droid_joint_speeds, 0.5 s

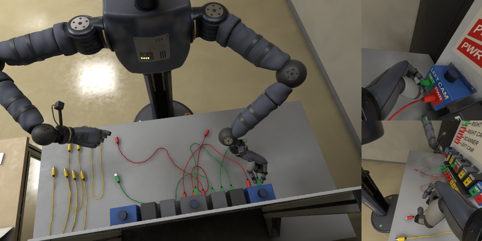R joints 91 82 -110 118 128 -60 -44, 319 -256 228, -43 16 -89, 35 94 0, 14, tips 17 27 106, 17 68 108, 6 44 74, -10 41 66, -21 39 60. L joints 87 45 -129 104 -161 85 18, 600 347 171, 81 1 -58, 1 -100 0, 1, tips 13 -37 123, 15 -61 126, 7 -45 63, -10 -43 56, -22 -42 51. Torso joints 853. Base. Camera 709 11 1108, -40 7 -91, 15 99 1

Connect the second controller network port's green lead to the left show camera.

[0.00, 0.01, 0.00, 0.01, 0.00, 0.00, 0.00, 0.84, 0.000, 0.000, 0.000, 0.000, 0.000, 0.000, 0.000, 0.000, 0.000, 0.000, 0.000, 0.000, 0.000, 0.000, 0.000, 0.00, 0.01, 0.00, 0.02, -0.01, 0.01, 0.01, 0.94, -0.013, 0.073, 0.034, -0.018, -0.083, 0.041, 0.000, 0.000, 0.000, 0.000, 0.000, 0.000, 0.000, 0.000, 0.000, 0.000, 0.000, 0.000, 0.000]
